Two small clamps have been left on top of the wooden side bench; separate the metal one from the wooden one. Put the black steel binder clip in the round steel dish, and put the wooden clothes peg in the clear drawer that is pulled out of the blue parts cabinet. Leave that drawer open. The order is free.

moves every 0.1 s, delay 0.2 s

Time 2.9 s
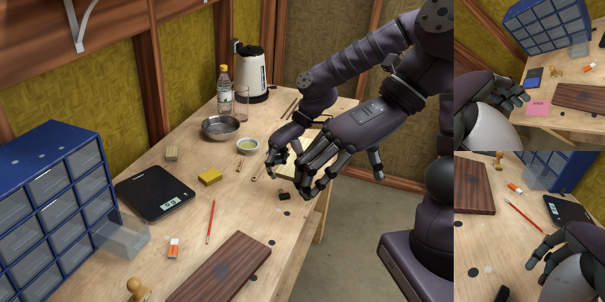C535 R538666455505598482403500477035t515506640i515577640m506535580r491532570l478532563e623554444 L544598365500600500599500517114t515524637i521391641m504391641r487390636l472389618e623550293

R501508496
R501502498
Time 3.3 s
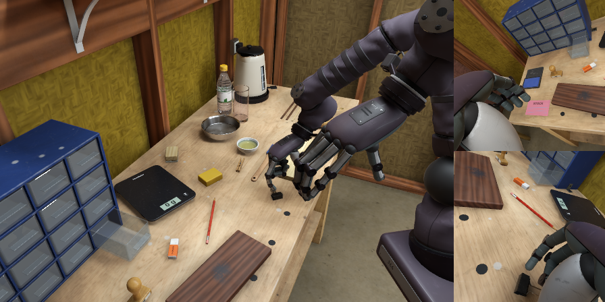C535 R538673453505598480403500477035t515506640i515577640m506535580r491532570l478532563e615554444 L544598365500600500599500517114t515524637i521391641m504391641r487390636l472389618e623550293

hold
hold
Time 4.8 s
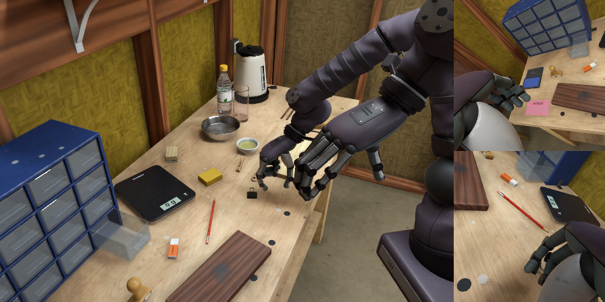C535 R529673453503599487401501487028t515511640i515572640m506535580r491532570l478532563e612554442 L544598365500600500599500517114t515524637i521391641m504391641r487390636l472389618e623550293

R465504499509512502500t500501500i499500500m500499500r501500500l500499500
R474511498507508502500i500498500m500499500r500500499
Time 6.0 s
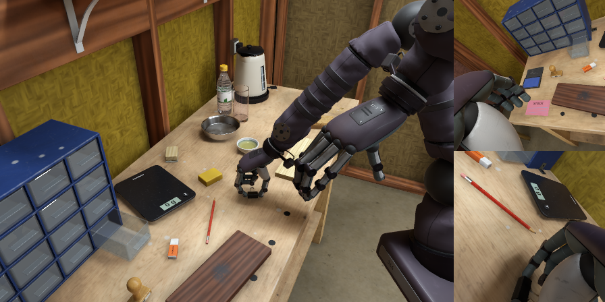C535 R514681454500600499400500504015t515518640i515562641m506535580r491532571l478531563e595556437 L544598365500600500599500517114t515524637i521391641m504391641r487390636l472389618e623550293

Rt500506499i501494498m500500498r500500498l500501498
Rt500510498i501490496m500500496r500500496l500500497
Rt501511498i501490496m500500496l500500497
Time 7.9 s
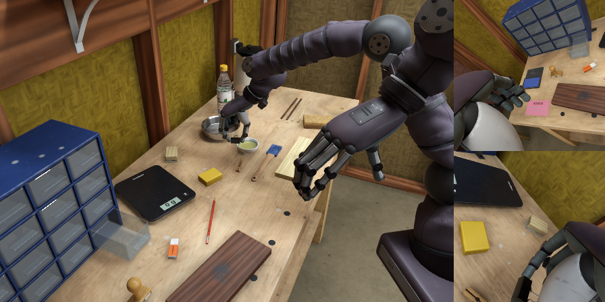C535 R501661502501600500401501510014t515520640i515560640m507538565r491537557l477535553e582565443 L544598365500600500599500517114t515524637i521391641m504391641r487390636l472389618e623550293

R483502566501502501500
R484506564501502501500
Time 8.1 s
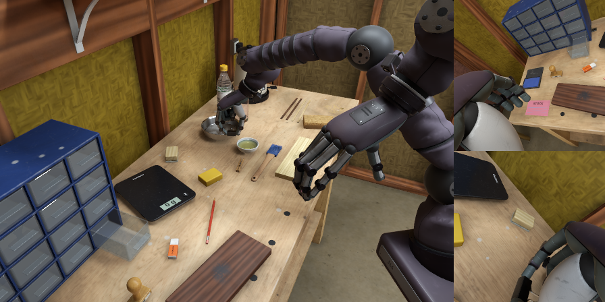C535 R498661514501600500401501511014t515520640i515560640m507538565r491537557l477535553e576572448 L544598365500600500599500517114t515524637i521391641m504391641r487390636l472389618e623550293

R486509557501502501500
R490511545
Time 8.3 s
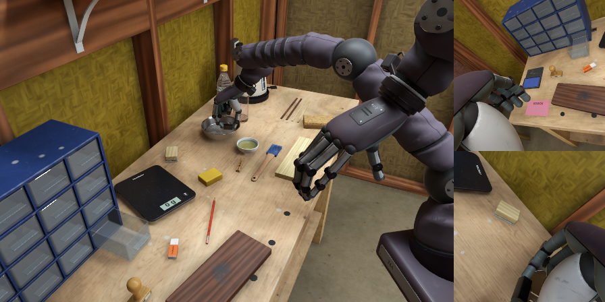C535 R495662522501600499401501512014t515520640i515560640m507538565r491537557l477535553e571582455 L544598365500600500599500517114t515524637i521391641m504391641r487390636l472389618e623550293

R493509530
R497504516501501501500
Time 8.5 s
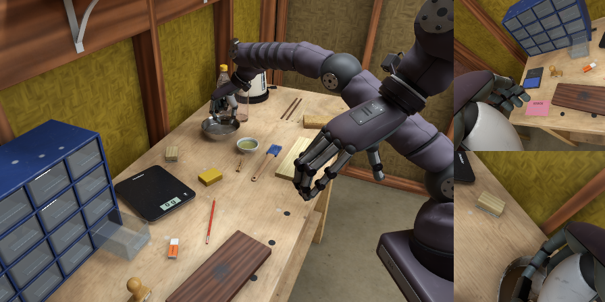C535 R492664536501600500401501514014t515520640i515560640m507538565r491537557l477535553e567593461 L544598365500600500599500517114t515524637i521391641m504391641r487390636l472389618e623550293

hold
hold
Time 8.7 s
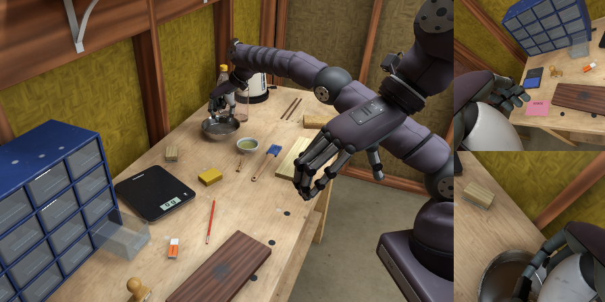C535 R490666542501600500401501514014t515520640i515560640m507538565r491537557l477535553e566603466 L544598365500600500599500517114t515524637i521391641m504391641r487390636l472389618e623550293

hold
hold
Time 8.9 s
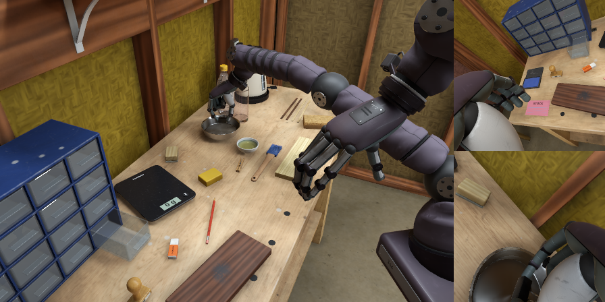C535 R490666544500600500401500515014t515520640i515560640m507538565r491537557l477535553e565606468 L544598365500600500599500517114t515524637i521391641m504391641r487390636l472389618e623550293

R500505501500500502500
R499512502499500503500
R499520504499500504500
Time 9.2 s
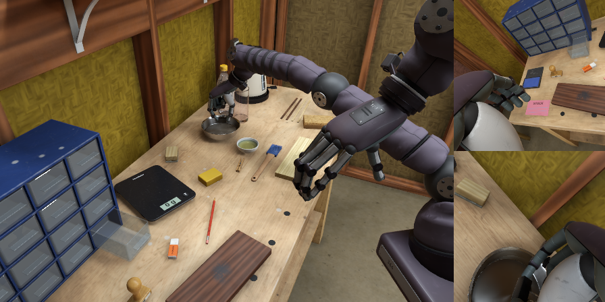C535 R490666544500600500401500515014t515520640i515560640m507538565r491537557l477535553e565606468 L544598365500600500599500517114t515524637i521391641m504391641r487390636l472389618e623550293

R499522505499499504500
R500519505
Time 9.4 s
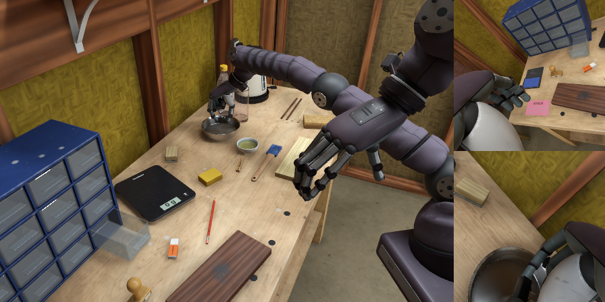C535 R490667544499600500401499515014t515520640i515560640m507538565r491537557l477535553e566606468 L544598365500600500599500517114t515524637i521391641m504391641r487390636l472389618e623550293

R500515503499500502500
R500509501
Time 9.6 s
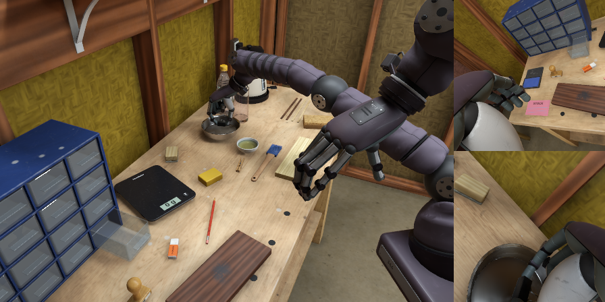C535 R489672545497600499401497515014t515520640i515560640m507538565r491537557l477535553e566609470 L544598365500600500599500517114t515524637i521391641m504391641r487390636l472389618e623550293

R501505500500500501500t501509499i501492498l500501499
R501503499t500503499i500497499l500501500
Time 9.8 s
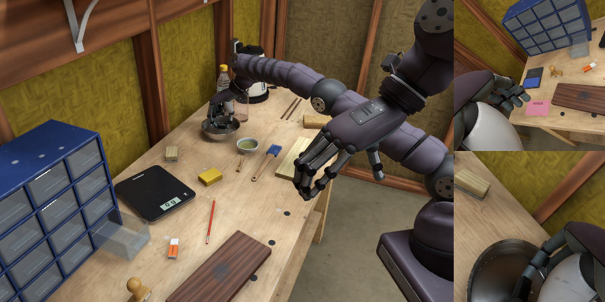C535 R489675546496600499401496514014t515520640i515560640m507538565r491537557l477535553e566612471 L544598365500600500599500517114t515524637i521391641m504391641r487390636l472389618e623550293

Rt500499500i500501500l500499500
R501500499t500496500i500503500l500499501
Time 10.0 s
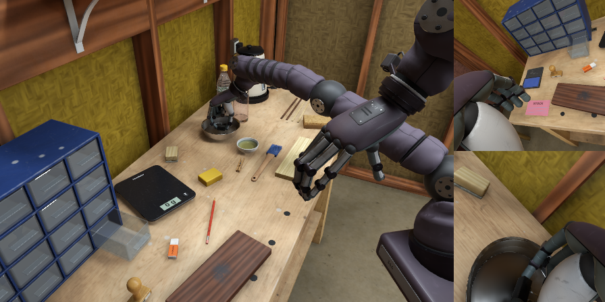C535 R488676546495600498401495515014t515520640i515560640m507538565r491537557l477535552e566612471 L544598365500600500599500517114t515524637i521391641m504391641r487390636l472389618e623550293

Rt500495500i500505500
Ri500506500m500498506r500498505l501499504
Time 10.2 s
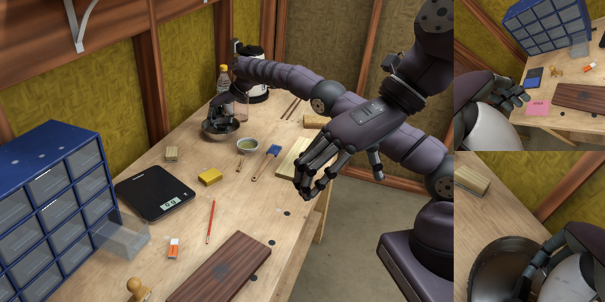C535 R488677546495600499401495514016t515519640i515561641m507538565r491537557l477535552e566613471 L544598365500600500599500517114t515524637i521391641m504391641r487390636l472389618e623550293

Rt500499500m500497509r500496508l501498506
Rm500498510r500497509
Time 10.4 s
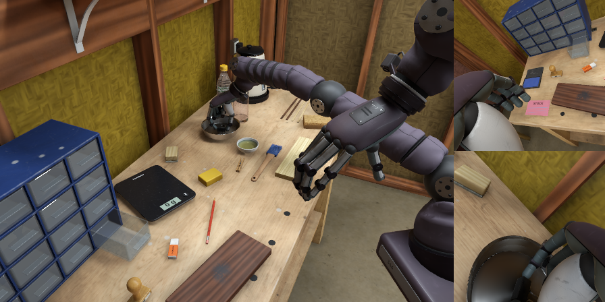C535 R488677546495600499401495514019t515516640i515564641m507538565r491537557l477534553e566613471 L544598365500600500599500517114t515524637i521391641m504391641r487390636l472389618e623550293

Rm500500507r500499507l500499505
R502493498t500501500m500500505r500499505l500499504
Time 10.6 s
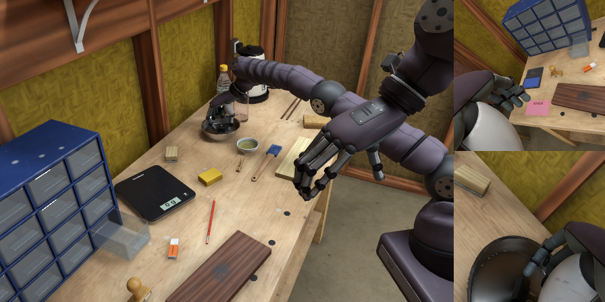C535 R488677546495600499401495514022t515515640i515567641m507536569r491535560l478534555e566613471 L544598365500600500599500517114t515524637i521391641m504391641r487390636l472389618e623550293

R502484497500501500500m500500503
R503473492t500502500i500498500m500500502
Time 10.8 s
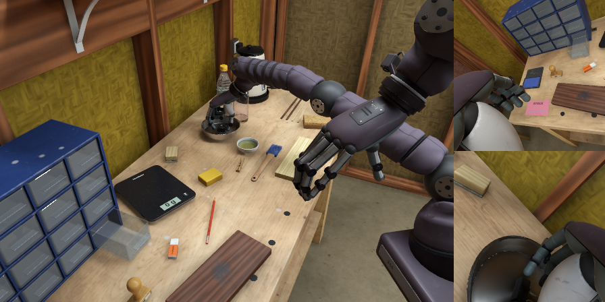C535 R488677546495600499401495514021t515515640i515568641m507535576r491533567l478532559e566613471 L544598365500600500599500517114t515524637i521391641m504391641r487390636l472389618e623550293

R505464486500502499500t501506499i501494498m500500499r500500499l500500499
R509463475501503498500t500501500i500498500m500500501r500500501l500500501e501449475
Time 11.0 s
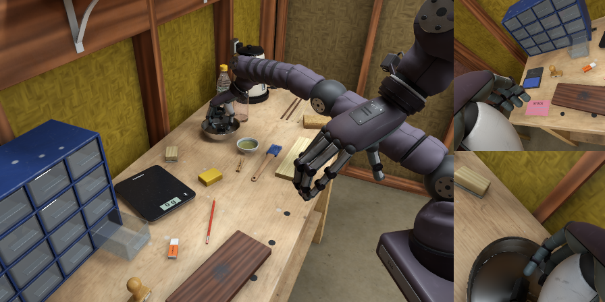C535 R488676546495600499401495515021t515516640i515568641m507535579r491532569l478532562e566611471 L544598365500600500599500517114t515524637i521391641m504391641r487390636l472389618e623550293

R515470463501503498500t500505499i500496499m500500499r500500499l500501500e506437465
R520481451501503498500t499500500i500501500m500500501r500500501l500500501
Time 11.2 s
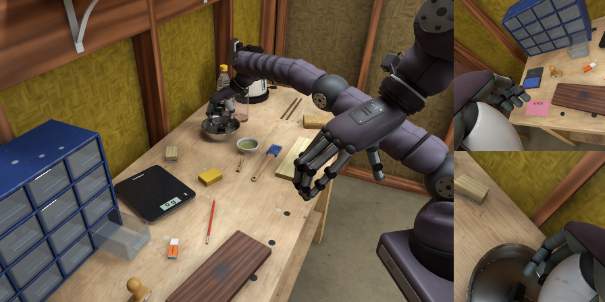C535 R489670544495600499401495515018t515518640i515566640m507535579r491532570l478532562e566606469 L544598365500600500599500517114t515524637i521391641m504391641r487390636l472389618e623550293

R526490443500503498500t500505499i500496499m500500499r500500499l500500499
R528499438500503498500t500499500i500500501m500500501r500500501l500499500
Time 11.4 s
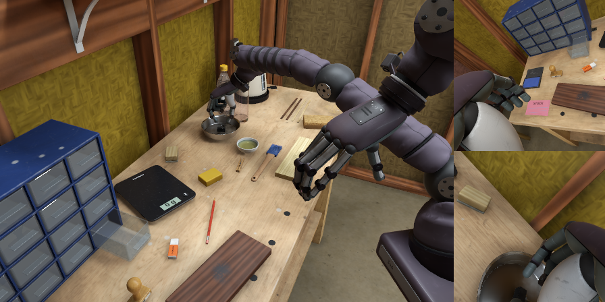C535 R490665539496600499402496517016t515519639i515565640m507535579r491532570l478532562e567596463 L544598365500600500599500517114t515524637i521391641m504391641r487390636l472389618e623550293

R529505436500503498500t500503500i500496500m500500499r500500499l500500499
R527513438500503498500t500499501i500501501m500500501r500500501l500500501
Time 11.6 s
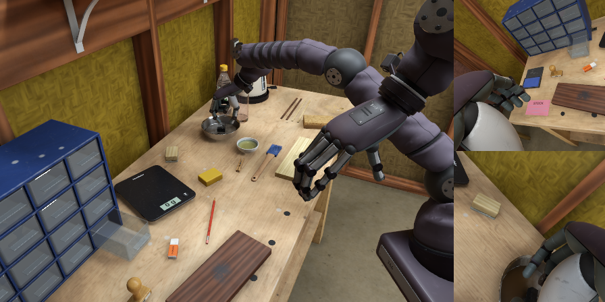C535 R494663530497600500402497519013t515521639i515564640m507535579r491532570l478532562e570584456 L544598365500600500599500517114t515524637i521391641m504391641r487390636l472389618e623550293

R525520442500503498500t500503500i500498499r500501500
R522525450499503498500t500499501i500501501r500500501
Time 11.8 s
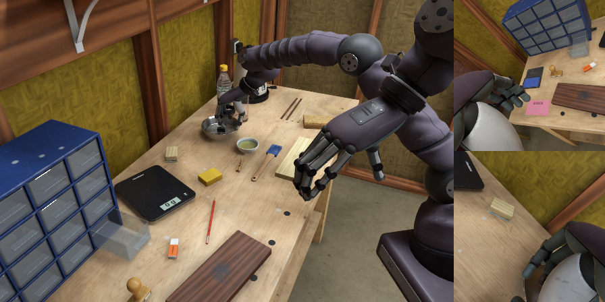C535 R499663520497600500402497521012t515521639i515562640m507535579r491532570l478531562e575574450 L544598365500600500599500517114t515524637i521391641m504391641r487390636l472389618e623550293

R517524462499502498500t500499500
R511518476
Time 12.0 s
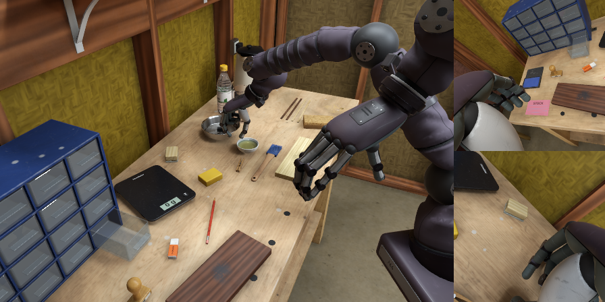C535 R503666510498600501403498523011t515522639i515562640m507535579r491532570l478532562e580568445 L544598365500600500599500517114t515524637i521391641m504391641r487390636l472389618e623550293

R506510487
hold
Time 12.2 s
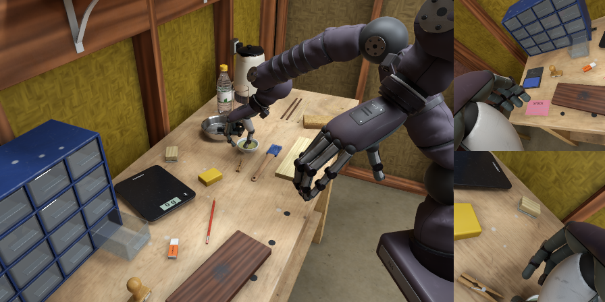C535 R506671503499600500403499524012t515522640i515562641m507535580r491532570l478532563e583565443 L544598365500600500599500517114t515524637i521391641m504391641r487390636l472389618e623550293

hold
hold
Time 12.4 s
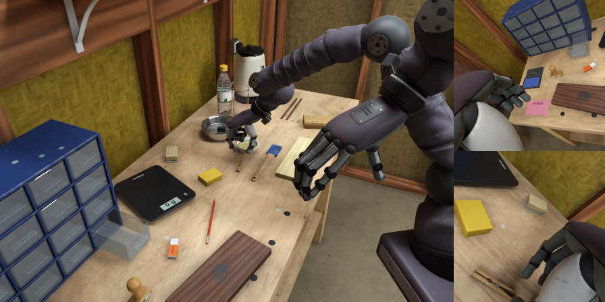C535 R507673500500600500403500525013t515521639i515563641m507535580r491532570l478532563e583564443 L544598365500600500599500517114t515524637i521391641m504391641r487390636l472389618e623550293

hold
R501505500
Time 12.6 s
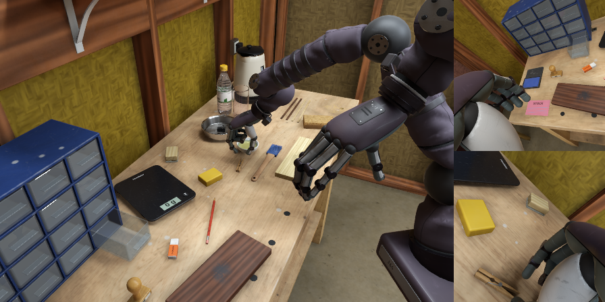C535 R507673499500600500403500525013t515521639i515563641m507535580r491532570l478532563e583564443 L544598365500600500599500517114t515524637i521391641m504391641r487390636l472389618e623550293

R501511500
R500517500501500500500
R500518499
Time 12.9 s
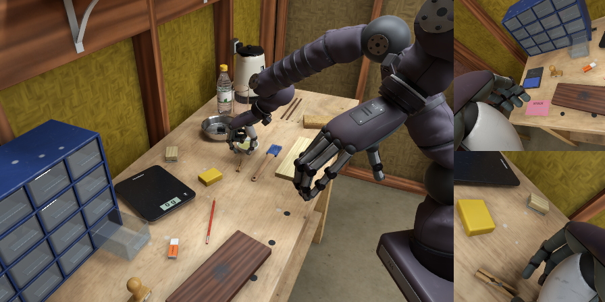C535 R507674499500600500403500525013t515521639i515563641m507535580r491532570l478532563e583565443 L544598365500600500599500517114t515524637i521391641m504391641r487390636l472389618e623550293

R501516499
R501512499t500505500i500494499
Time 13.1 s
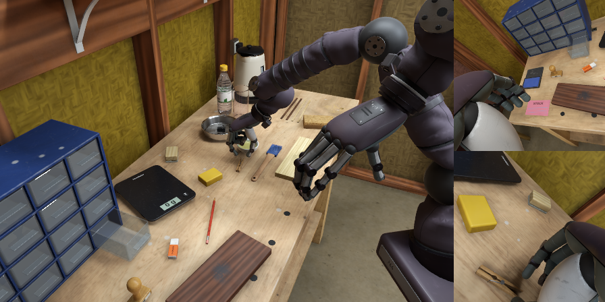C535 R507676500500600500403500525013t515521639i515563641m507535580r491532570l478532563e582566444 L544598365500600500599500517114t515524637i521391641m504391641r487390636l472389618e623550293

R501507500
R500503499i500494500
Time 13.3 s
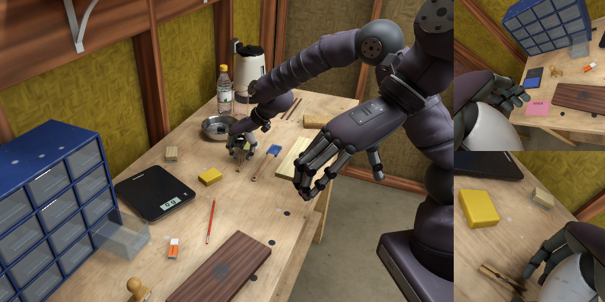C535 R507680500500600500403500525013t515521639i515563641m507535580r491532570l478532563e581567445 L544598365500600500599500517114t515524637i521391641m504391641r487390636l472389618e623550293

Rt500504500i500496500
Ri500496500
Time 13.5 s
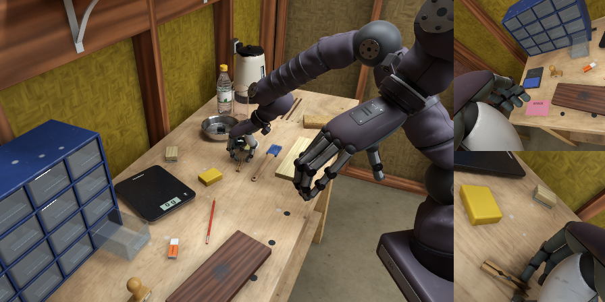C535 R507682500500600500403500525007t515525639i515558640m507535580r491532570l478532563e580568446 L544598365500600500599500517114t515524637i521391641m504391641r487390636l472389618e623550293

Rt500504500i500495500
Rt500504500i500495500
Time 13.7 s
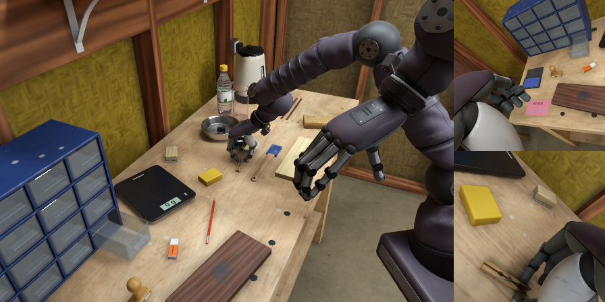C535 R507682500500600500403500525005t515526639i515557641m507535580r491532570l478532563e580568446 L544598365500600500599500517114t515524637i521391641m504391641r487390636l472389618e623550293

Rt500504500i500495500
Rt500502499i500496498m500500499r500500499l500500499
